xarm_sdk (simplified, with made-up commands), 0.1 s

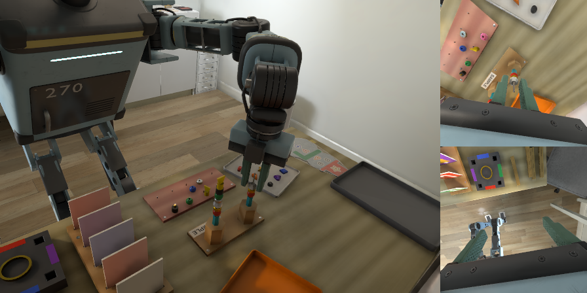R 342 -363 273, 0 0 -100, 0 -100 0, 110. L 636 125 114, 0 0 -100, 92 40 0, 23. Base. Camera 921 -275 507, -58 60 -55, 67 74 9
right.set_servo_cartesian([341.6, -363.1, 273.2, 180.0, 0.0, 0.0])
right.set_gripper_position(850)
left.set_servo_cartesian([636.1, 124.9, 114.4, -179.8, -0.1, 113.3])
left.set_gripper_position(175)
base.move(0.0, 0.0, 0.0)

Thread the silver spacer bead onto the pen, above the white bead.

right.set_servo_cartesian([341.4, -363.2, 273.3, 180.0, 0.0, 0.0])
left.set_servo_cartesian([629.8, 124.9, 144.4, -179.8, -0.1, 113.8])
